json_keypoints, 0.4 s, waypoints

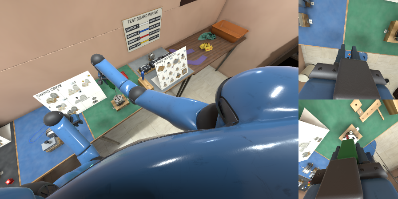R 658 58 1124, 7 -2 -100, -33 -94 0, 46. L 462 355 1048, 20 5 -98, 21 -98 0, 22. Base. Camera 92 -25 1740, 45 -19 -87, -39 -92 0
{"right": {"points": [649.3, 60.5, 1244.1, 669.3, 89.1, 1124.6, 647.1, 26.6, 1124.3]}, "left": {"points": [437.4, 348.9, 1165.5, 466.2, 334.2, 1048.1, 457.4, 374.8, 1048.2]}, "base": [0.0, 0.0, 0.000]}

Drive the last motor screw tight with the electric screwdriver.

{"right": {"points": [653.4, 41.7, 1229.3, 671.8, 65.6, 1109.8, 652.7, 12.4, 1109.5]}, "left": {"points": [436.4, 348.0, 1165.7, 465.5, 333.9, 1048.3, 456.7, 374.5, 1048.5]}, "base": [0.1, 0.2, -0.001]}
